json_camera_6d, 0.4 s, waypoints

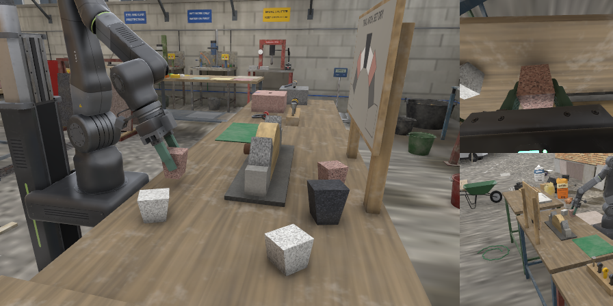R -137 21 768, 43 88 22, 17 -32 93, 50. Base. Camera 333, 1 -95 -32
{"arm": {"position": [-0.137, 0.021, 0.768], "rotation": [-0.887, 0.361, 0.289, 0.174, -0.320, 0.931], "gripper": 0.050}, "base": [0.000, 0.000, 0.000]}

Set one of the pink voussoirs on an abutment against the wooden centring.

{"arm": {"position": [-0.084, -0.040, 0.751], "rotation": [-0.790, 0.082, 0.608, 0.570, -0.267, 0.777], "gripper": 0.040}, "base": [0.000, 0.000, 0.000]}
